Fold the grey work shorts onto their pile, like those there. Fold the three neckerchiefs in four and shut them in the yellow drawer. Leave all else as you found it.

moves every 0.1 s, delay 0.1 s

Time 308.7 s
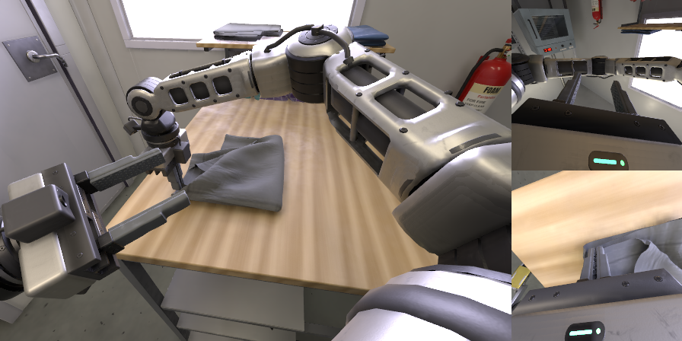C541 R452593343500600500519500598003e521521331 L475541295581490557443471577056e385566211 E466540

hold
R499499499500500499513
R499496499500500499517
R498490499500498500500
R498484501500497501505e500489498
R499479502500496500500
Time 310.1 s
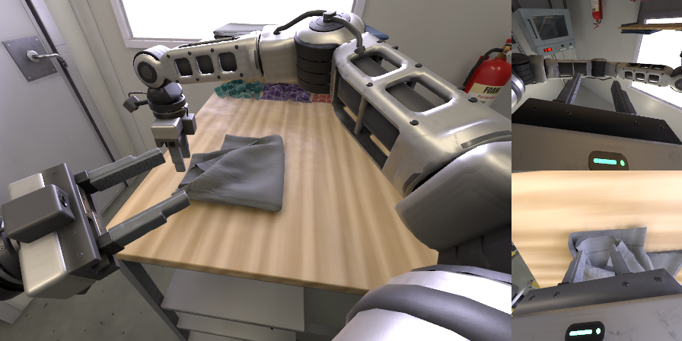C541 R456582354500600500496500600044e524518331 L475541295581490557443471577056e385566211 E466540

R510504515500493500500
R507506510500495500500
R505506507500497500500
hold
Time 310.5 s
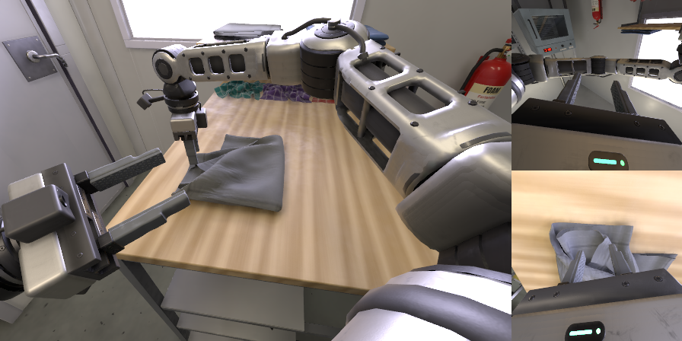C541 R460584361500600500486500599044e526520332 L475541295581490557443471577056e385566211 E466540

R501501501
hold
hold
R502503502500502500503
R503507504500505500506e500499500
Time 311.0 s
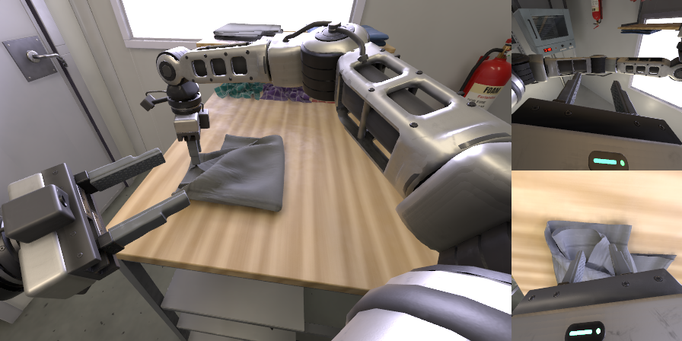C541 R461585362500600500485500599044e526521332 L475541295581490557443471577056e385566211 E466540

R505511506500508500500
R505513506500510500500
R504516504500508499500
R502517503
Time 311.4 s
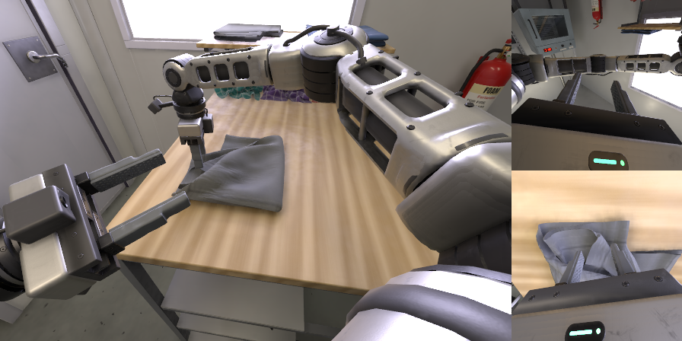C541 R463589364500600500495500600050e527522332 L475541295581490557443471577056e385567211 E466540

R501514501
R501510501
R500505500
hold
